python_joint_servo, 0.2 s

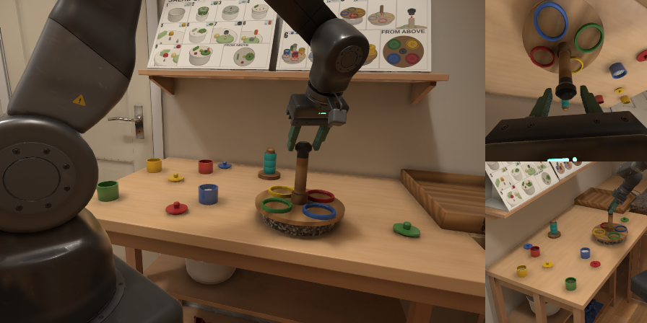R joints 17 29 88 36 55 94, 551 -91 1045, 35 40 -85, -76 65 0, 51. Torso joints 496. Base. Camera -36 -376 1168, 76 60 -25, 62 -78 3
arm.servo_j([0.294, 0.507, 1.532, 0.635, 0.956, 1.647])
arm.gripper.move(0.051)
torso.move(0.496)
base.move(0.000, 0.000, 0.000)

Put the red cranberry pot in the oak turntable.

arm.servo_j([0.292, 0.489, 1.522, 0.623, 0.978, 1.670])
base.move(0.000, 0.000, -0.001)
